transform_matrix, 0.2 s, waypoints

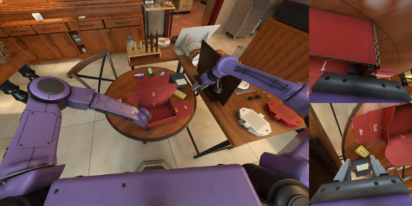R 557 -310 183, 27 22 -94, -22 96 16, 56. L 468 64 24, 51 12 -85, -22 97 0, 13. Base. Head -4 55. Camera 122 -6 660, 57 -4 -82, -7 -100 0
right matrix: -0.939 -0.218 0.265 0.557 -0.162 0.963 0.217 -0.310 -0.303 0.161 -0.939 0.183; gripper: 0.056
left matrix: -0.831 -0.224 0.509 0.468 -0.190 0.975 0.118 0.064 -0.522 0.002 -0.853 0.024; gripper: 0.013
base: 0.000 0.000 0.000
head: -0.069 0.959

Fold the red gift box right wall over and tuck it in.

right matrix: -0.938 -0.217 0.270 0.557 -0.161 0.963 0.214 -0.314 -0.306 0.157 -0.939 0.173
left matrix: -0.827 -0.225 0.516 0.469 -0.191 0.974 0.119 0.065 -0.529 -0.001 -0.849 0.021; gripper: 0.004
head: -0.071 0.958
